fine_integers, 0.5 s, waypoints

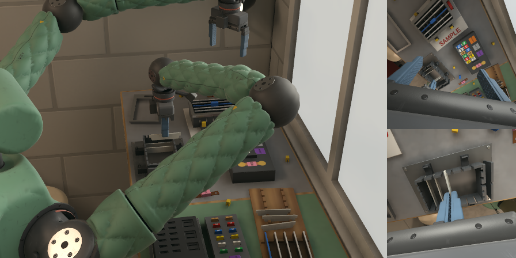R 677 82 116, -1 -1 -100, -64 -76 1, 2. L 916 32 340, 0 0 -100, 0 -100 0, 110. Base. Camera -450 -1016 1127, 64 55 -54, 66 -75 1
67727,8188,11639,29424,-10758,-44,201,91561,3246,34025,-31406,-17,49,11000,0,0,0

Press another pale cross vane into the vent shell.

67524,10292,8802,29523,-10722,35,2,91571,3167,34052,-31396,-16,45,11000,-1,0,-1
